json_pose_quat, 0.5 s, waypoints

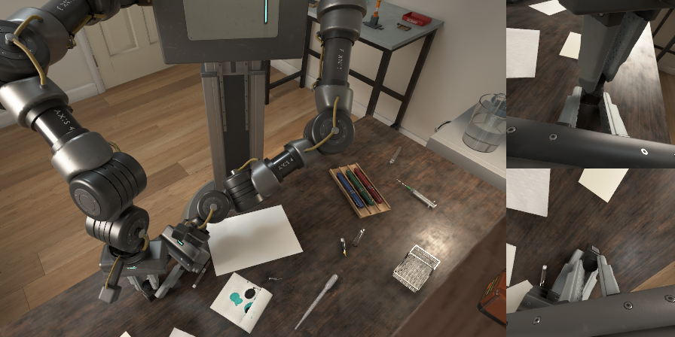R 592 -210 52, 0 0 -100, 0 -100 0, 21. L 584 -200 16, 62 -62 -47, -71 -71 0, 28. Base. Camera 932 -19 707, -70 6 -71, 8 100 0
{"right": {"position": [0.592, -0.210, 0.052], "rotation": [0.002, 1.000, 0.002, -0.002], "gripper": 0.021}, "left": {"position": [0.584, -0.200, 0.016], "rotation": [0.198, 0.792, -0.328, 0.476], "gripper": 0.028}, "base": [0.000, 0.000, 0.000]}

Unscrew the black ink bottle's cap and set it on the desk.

{"right": {"position": [0.593, -0.210, 0.053], "rotation": [0.001, 0.861, 0.508, -0.002], "gripper": 0.000}, "left": {"position": [0.583, -0.201, 0.015], "rotation": [0.198, 0.791, -0.329, 0.475], "gripper": 0.000}}
